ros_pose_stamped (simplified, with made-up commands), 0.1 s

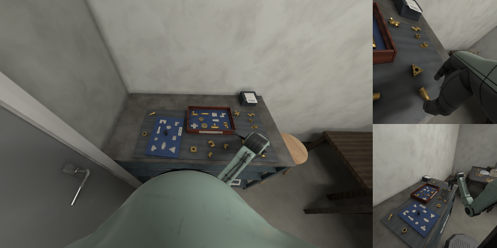R 422 -382 878, 2 -3 -100, 55 -84 3, 39, tips 19 16 149, 19 96 150, 8 52 89, -13 48 80. Base. Camera 104 -2 1544, 60 -2 -80, -3 -100 0
pose: {position: {x: 0.4217, y: -0.3822, z: 0.8779}, orientation: {x: 0.958, y: 0.285, z: 0.004, w: 0.014}}
gripper: {position: 0.0387}
thumb: {thumb_x: 0.0192, thumb_y: 0.0162, thumb_z: 0.1485}
index: {index_x: 0.0194, index_y: 0.0959, index_z: 0.1498}
middle: {middle_x: 0.0078, middle_y: 0.0520, middle_z: 0.0892}
ring: {ring_x: -0.0133, ring_y: 0.0482, ring_z: 0.0796}
base: {forward: 0.0000, left: 0.0000, turn_left: 0.000}

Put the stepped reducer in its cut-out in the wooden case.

pose: {position: {x: 0.4219, y: -0.3827, z: 0.8787}, orientation: {x: 0.931, y: 0.364, z: 0.005, w: 0.014}}
thumb: {thumb_x: 0.0192, thumb_y: 0.0163, thumb_z: 0.1485}
index: {index_x: 0.0191, index_y: 0.0956, index_z: 0.1498}
middle: {middle_x: 0.0082, middle_y: 0.0523, middle_z: 0.0888}
ring: {ring_x: -0.0133, ring_y: 0.0482, ring_z: 0.0798}
base: {forward: 0.0000, left: 0.0000, turn_left: 0.001}
